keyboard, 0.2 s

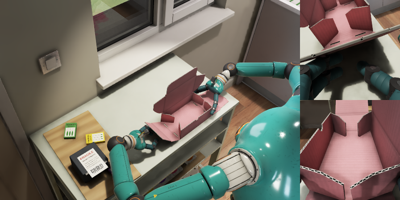R 271 1194 1041, -67 36 -65, -70 1 72, 126, tips 0 -77 144, 12 71 147, -12 70 147. L 45 1198 842, 65 52 55, 45 31 -83, 20, tips 0 19 146, 12 -19 147, -12 -18 147. Base. Camera 1242, 2 75 66, 100 -2 0

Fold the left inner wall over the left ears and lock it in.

R> x10 L> d4 r5 w3 i5 e4 j5 x1
